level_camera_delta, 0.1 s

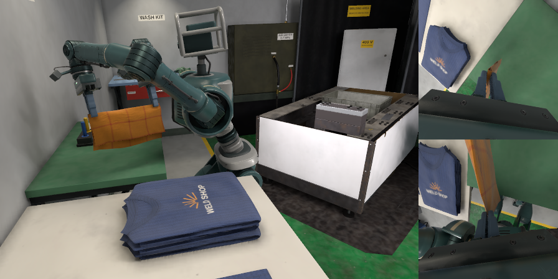R -215 250 1025, 17 96 -23, -58 29 76, 2. L -394 244 893, 18 95 -25, -57 31 76, 9. Base. Camera 455, -1 36 93, 100 4 0

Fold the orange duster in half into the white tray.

R500499500498497498498 L503499495498497498496
